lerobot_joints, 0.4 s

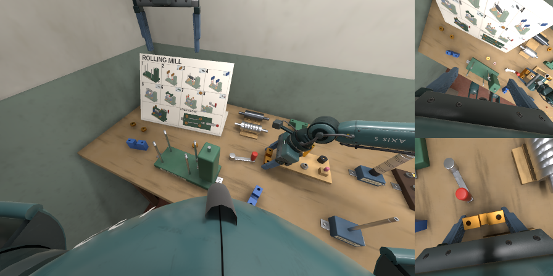R joints 101 60 -125 114 -86 41 -23, 426 -206 18, 15 39 -91, 94 -34 1, 76. L joints 126 19 -102 65 -60 105 -134, 509 119 365, 0 1 -100, 0 -100 -1, 110. Torso joints 403. Base. Head 4 48. Camera 108 5 469, 67 5 -74, 7 -100 0
{"right_j1.pos": 100.8, "right_j2.pos": 60.5, "right_j3.pos": -125.2, "right_j4.pos": 113.9, "right_j5.pos": -85.8, "right_j6.pos": 40.9, "right_j7.pos": -23.3, "right_grip.pos": 69, "left_j1.pos": 125.7, "left_j2.pos": 19.1, "left_j3.pos": -102.5, "left_j4.pos": 64.5, "left_j5.pos": -59.6, "left_j6.pos": 104.6, "left_j7.pos": -134.4, "left_grip.pos": 100, "t1.pos": 403.2, "forward.pos": 0.0, "left.pos": 0.0, "turn_left.pos": 0.0, "pan.pos": 3.9, "tilt.pos": 48.1}

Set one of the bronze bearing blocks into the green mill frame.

{"right_j1.pos": 104.4, "right_j2.pos": 62.0, "right_j3.pos": -123.1, "right_j4.pos": 116.1, "right_j5.pos": -83.6, "right_j6.pos": 45.3, "right_j7.pos": -22.7, "right_grip.pos": 59, "left_j1.pos": 125.8, "left_j2.pos": 19.2, "left_j3.pos": -102.5, "left_j4.pos": 64.8, "left_j5.pos": -59.6, "left_j6.pos": 104.6, "left_j7.pos": -134.3, "left_grip.pos": 100, "t1.pos": 403.3, "forward.pos": 0.0, "left.pos": 0.0, "turn_left.pos": 0.0, "pan.pos": 3.9, "tilt.pos": 47.9}
